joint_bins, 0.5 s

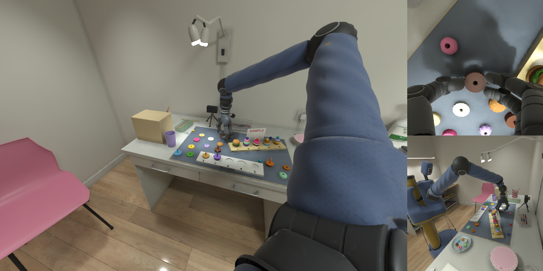R joints -34 126 12 96 -60 26 -51, 698 -669 27, 0 0 -100, -98 20 0, 35, tips 0 -30 159, 15 27 160, -15 27 161. Torso joints 446. Base. Head -37 31. Camera 127 -62 535, 68 -52 -52, -60 -80 0

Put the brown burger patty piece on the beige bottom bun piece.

145 125 143 161 111 123 213 33 128 128 128 128 128 128 128 128 128 128 128 128 128 128 128
